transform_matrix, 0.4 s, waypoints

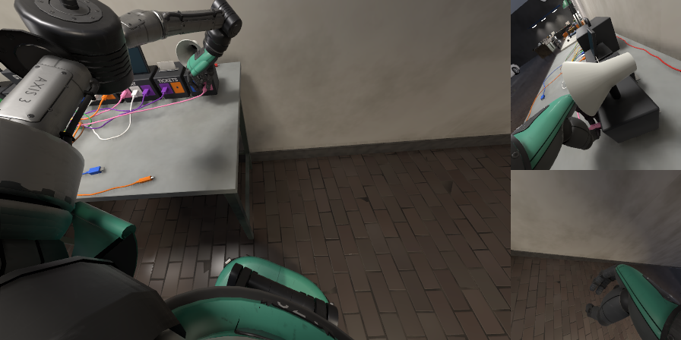R 391 -387 360, 1 1 -100, 96 -27 0, 24, tips 15 27 124, 24 66 125, 6 66 125, -10 40 66, -21 39 59. L 633 424 52, 10 11 -99, 48 -87 -5, 6, tips 9 -41 123, 23 -60 124, 4 -65 125, -11 -43 56, -22 -42 51. Base. Head 21 46. Camera 160 28 385, 48 25 -84, 35 -93 -8
right matrix: 0.268 0.963 0.009 0.391 0.963 -0.268 0.013 -0.387 0.014 0.005 -1.000 0.360; gripper: 0.024; thumb: 0.015 0.027 0.124; index: 0.024 0.066 0.125; middle: 0.006 0.066 0.125; ring: -0.010 0.040 0.066; little: -0.021 0.039 0.059
left matrix: 0.870 0.482 0.105 0.633 0.472 -0.875 0.111 0.424 0.145 -0.047 -0.988 0.052; gripper: 0.006; thumb: 0.009 -0.041 0.123; index: 0.023 -0.060 0.124; middle: 0.004 -0.065 0.125; ring: -0.011 -0.043 0.056; little: -0.022 -0.042 0.051
base: 0.000 0.000 0.000
head: 0.371 0.801

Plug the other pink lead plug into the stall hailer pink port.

right matrix: 0.268 0.963 0.006 0.394 0.963 -0.268 0.012 -0.385 0.013 0.003 -1.000 0.360; middle: 0.006 0.067 0.125
left matrix: 0.872 0.477 0.114 0.642 0.466 -0.878 0.110 0.427 0.152 -0.043 -0.987 0.049; gripper: 0.000; thumb: 0.020 -0.076 0.103; index: 0.021 -0.042 0.117; middle: 0.005 -0.046 0.116; ring: -0.011 -0.043 0.055
head: 0.369 0.801
